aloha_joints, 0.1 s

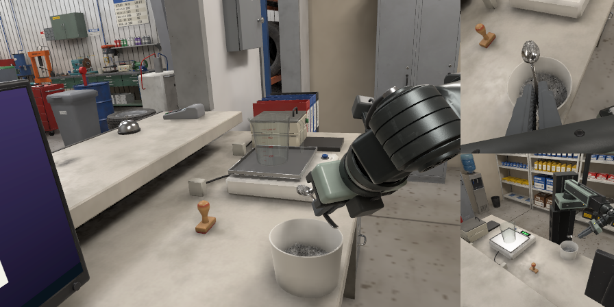R joints -7 97 -47 -102 -79, 633 -109 184, -11 -74 -67, -99 15 0, 6. Torso joints 755. Camera 939 319 450, -32 -90 -30, -93 36 -9
[-0.129, 0.097, -0.821, -1.780, -1.383, 0.06, 0.755]

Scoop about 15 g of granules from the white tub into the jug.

[-0.128, 0.097, -0.821, -1.780, -1.384, 0.00, 0.763]
